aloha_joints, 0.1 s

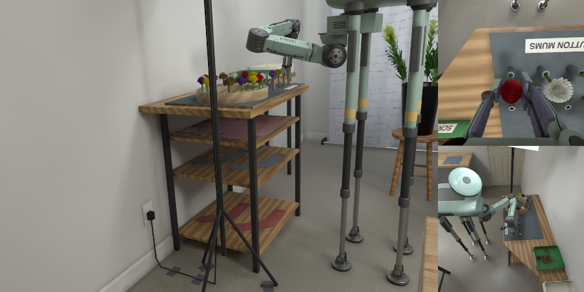R joints -34 102 68 131 -108 -99 -101, 520 -188 934, 11 0 -99, 0 100 0, 34. Torso joints 606. Base. Camera -249 1802 1130, 51 -81 -28, -85 -52 -6
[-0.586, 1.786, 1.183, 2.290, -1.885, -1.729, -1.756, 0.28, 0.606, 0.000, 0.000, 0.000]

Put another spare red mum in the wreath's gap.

[-0.583, 1.804, 1.147, 2.268, -1.918, -1.750, -1.750, 0.26, 0.606, 0.000, 0.000, 0.000]
